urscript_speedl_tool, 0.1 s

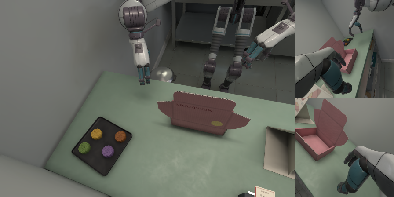R -91 614 565, 1 100 1, -2 1 -100, 78, tips 21 9 153, 30 107 154, 6 107 154. L 375 563 536, -12 99 -6, 89 14 43, 70, tips 21 -13 153, 30 -103 154, 6 -103 154. Base. Camera 1654, -11 82 56, 99 14 0

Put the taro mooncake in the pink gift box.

speedl(in_tool([-0.024, -0.014, -0.002, -0.01, 0.03, 0.23]), a=5) # right
rq_move(88) # right
set_thumb([0.000, 0.000, 0.000]) # right
set_index([0.000, 0.000, 0.000]) # right
set_middle([0.000, 0.000, 0.000]) # right
speedl(in_tool([0.000, 0.000, 0.000, 0.00, 0.00, 0.00]), a=5) # left
rq_move(105) # left
set_thumb([0.000, 0.000, 0.000]) # left
set_index([0.000, 0.000, 0.000]) # left
set_middle([0.000, 0.000, 0.000]) # left
set_base([0.000, 0.000, 0.00])
